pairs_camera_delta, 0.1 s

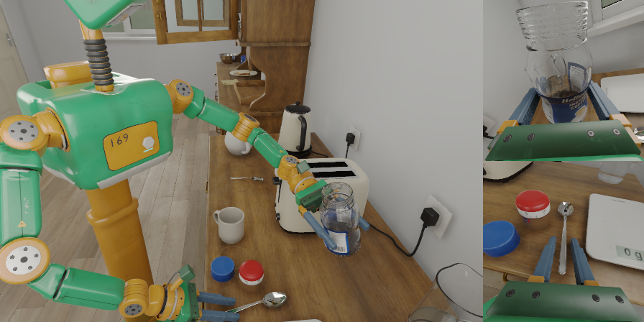R -23 347 652, 83 34 45, 26 48 -84, 28. L 226 155 593, 44 60 -67, -88 43 -19, 73. Camera 1419, 1 -87 -49

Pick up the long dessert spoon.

R: position x=+0 y=+0 z=+0 | L: position x=-1 y=-1 z=+0 grip=-10
